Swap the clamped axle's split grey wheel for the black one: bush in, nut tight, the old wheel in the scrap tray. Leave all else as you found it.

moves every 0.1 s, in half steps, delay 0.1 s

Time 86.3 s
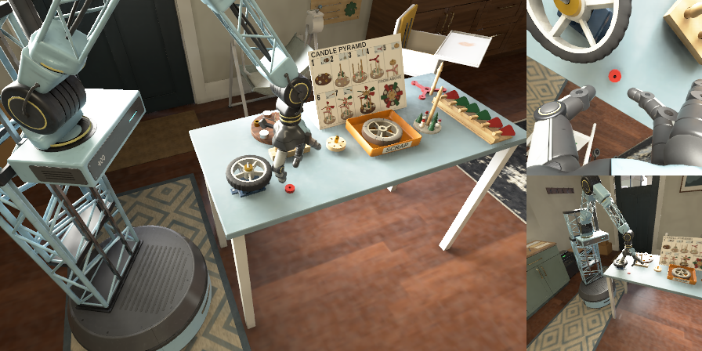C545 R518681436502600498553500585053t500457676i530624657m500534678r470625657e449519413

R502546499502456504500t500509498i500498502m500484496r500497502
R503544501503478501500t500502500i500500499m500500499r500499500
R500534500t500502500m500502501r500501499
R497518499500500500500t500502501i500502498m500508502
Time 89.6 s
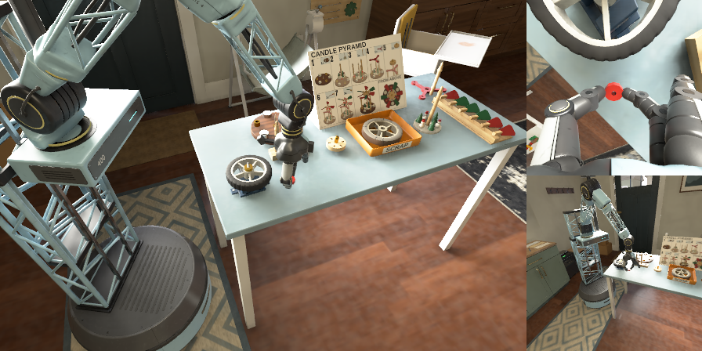C545 R518689436500600500527500596027t500473675i530605672m500523677r470599674e456528406

R487456501500434500500
R481450503500422500500
R475450505500418500500
R469452506501416502500
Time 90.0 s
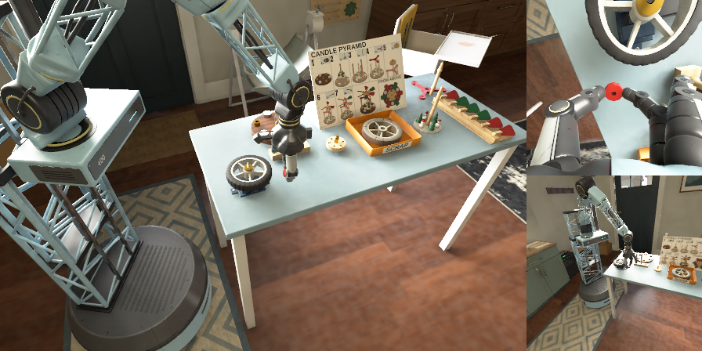C545 R515680436501600500483500599027t500473675i530605672m500523677r470594676e450523399

R463456504501416502500
R459460504501418502500
R454466507500418500500
R450472509500418500500
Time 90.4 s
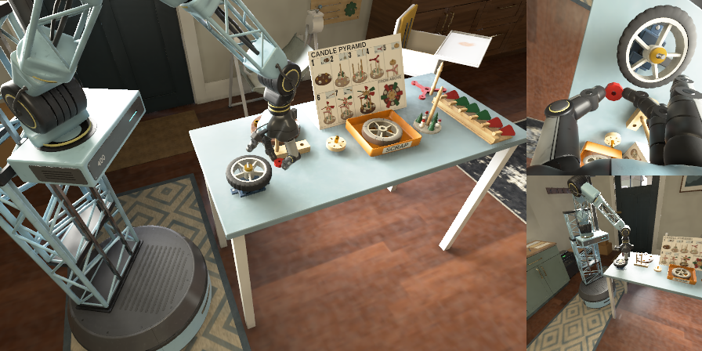C545 R508670437500600500429500570027t500473675i530605672m500523677r470594676e441519390

R448474508499418503500e463492459
R447478507499418503500
R445484508501418502500
R444492510501420502500
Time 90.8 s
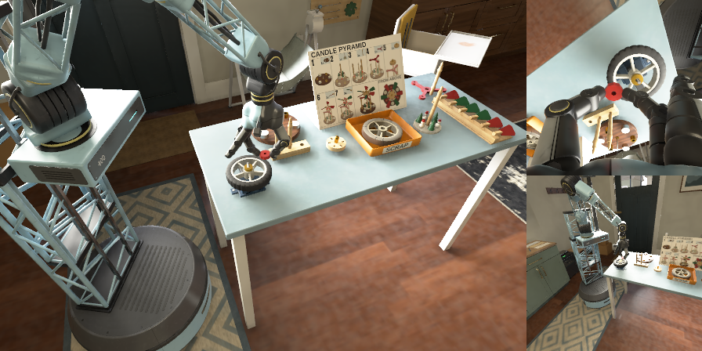C545 R497664439500600500401501515027t500473675i530605672m500523677r470594676e433516383

R448504510501424502500
R460516506501436502500
R479522503501462502500
R492522502501484502500
